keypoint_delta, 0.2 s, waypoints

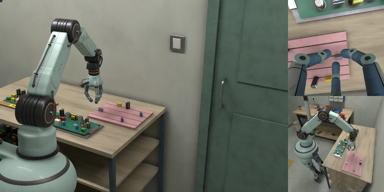R -260 813 1807, 0 100 -1, -39 0 92, 24, tips 0 -20 146, 17 10 147, -17 10 147. Base. Camera 918, 0 40 92, 100 -1 0

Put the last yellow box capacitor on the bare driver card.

R538501535497500497505500509t500500500i500500500m500500500
